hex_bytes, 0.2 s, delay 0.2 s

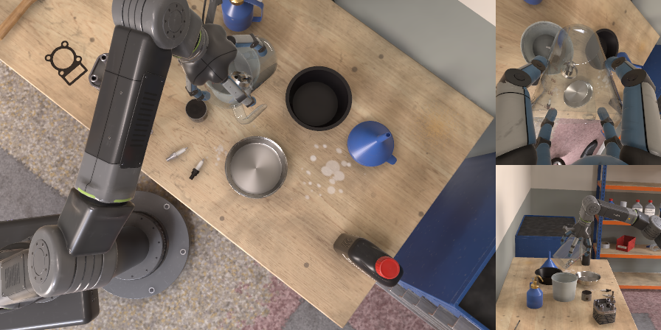R -28 702 245, 37 93 2, 49 -18 -85, 118, tips 0 -72 149, 67 -3 150, 1 62 150, -67 -3 149. Camera 1807, 0 99 10, 100 0 0

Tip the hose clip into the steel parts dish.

83D87E81873A7EB3015078008008008017EC800800800800800800800
